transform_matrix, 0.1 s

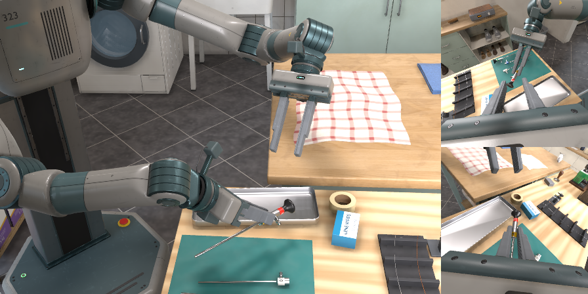R 762 161 92, 14 74 -66, 99 -7 13, 14. L 718 263 192, 36 -67 -65, -89 -46 -2, 42. Camera 1357 -388 827, -66 49 -57, 63 78 -5
right matrix: -0.049 0.988 0.143 0.762 0.667 -0.075 0.741 0.161 0.744 0.132 -0.656 0.092; gripper: 0.014
left matrix: 0.281 -0.890 0.358 0.718 -0.590 -0.455 -0.667 0.263 0.757 -0.024 -0.653 0.192; gripper: 0.042

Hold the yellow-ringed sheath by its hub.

right matrix: -0.216 0.976 0.029 0.766 0.646 0.120 0.754 0.158 0.733 0.181 -0.656 0.105; gripper: 0.000
left matrix: 0.231 -0.944 0.235 0.743 -0.690 -0.329 -0.645 0.237 0.686 -0.013 -0.727 0.168
